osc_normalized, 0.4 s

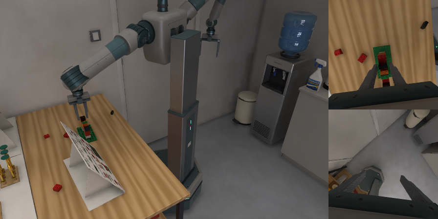R -43 -538 326, 0 0 -100, -95 -31 0, 128. L 367 477 128, 1 0 -100, -49 -87 0, 44. Base. Camera -821 1315 1030, 46 -71 -53, -84 -55 0

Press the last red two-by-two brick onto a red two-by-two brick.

[0.000, 0.000, 0.000, 0.000, 0.000, 0.000, -1.00, 0.005, 0.008, 0.081, 0.000, 0.000, 0.000, 0.32, 0.000, 0.000, 0.000]
